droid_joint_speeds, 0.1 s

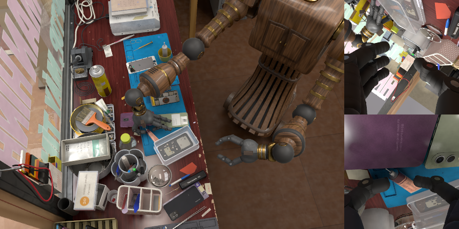R joints 68 10 25 22 -92 -147, 761 -289 13, 7 30 -95, -75 65 15, 31, tips 0 -25 129, 23 103 129, 0 24 131, -23 97 134. L joints 35 0 88 59 -82 -107, 697 42 164, 40 -85 -35, 69 53 -50, 36, tips 0 28 145, 23 -26 146, 0 -26 146, -23 -26 146. Torso joints 594. Camera 1149 169 1317, -36 -29 -89, -60 80 -2

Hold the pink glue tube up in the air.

[-0.03, 0.00, 0.06, 0.00, -0.03, 0.02, 0.75, 0.000, 0.000, 0.000, 0.000, 0.000, 0.000, 0.000, 0.000, 0.000, 0.000, 0.000, 0.000, 0.00, 0.00, 0.02, 0.00, 0.00, 0.01, 0.71, 0.000, 0.000, 0.000, 0.000, 0.000, 0.000, 0.000, 0.000, 0.000, 0.000, 0.000, 0.000, 0.000]
